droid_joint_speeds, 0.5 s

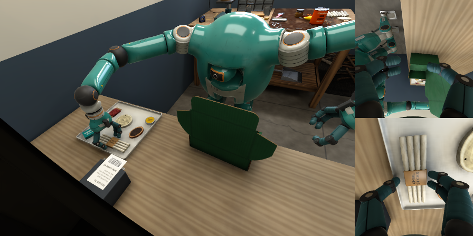R joints 93 71 -60 76 -92 88 28, 603 -356 31, 0 1 -100, -100 2 0, 58, tips 0 -38 145, 12 37 146, -12 37 146. L joints 95 124 -74 121 -42 68 10, 363 347 143, -1 -50 -86, 100 -1 0, 49, tips 0 34 130, 12 -32 130, -12 -32 130. Torso joints 351. Base. Camera 871 165 576, -63 -39 -67, -46 88 -8

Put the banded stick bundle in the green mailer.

[-0.03, -0.02, -0.01, -0.02, -0.01, -0.04, -0.01, 0.62, 0.000, 0.014, 0.000, 0.000, -0.009, -0.001, 0.000, -0.010, 0.000, 0.00, 0.00, 0.00, 0.00, 0.00, 0.00, 0.00, 0.61, 0.000, 0.000, 0.000, 0.000, 0.000, 0.000, 0.000, 0.000, 0.000, 0.000, 0.000, 0.000, 0.000]
